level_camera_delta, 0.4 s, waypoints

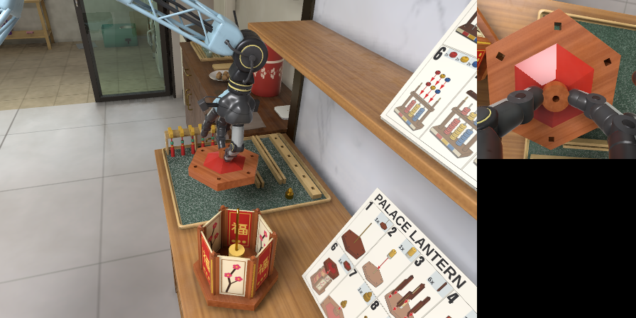R -19 524 811, -18 98 -2, -37 -5 93, 25, tips 0 -26 175, 30 96 176, 0 22 177, -30 97 175. Base. Camera 1533, 2 57 82, 100 -3 0

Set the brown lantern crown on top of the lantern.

R536431413499541500486t500524490i500499500m500465483r500497501 B500500500
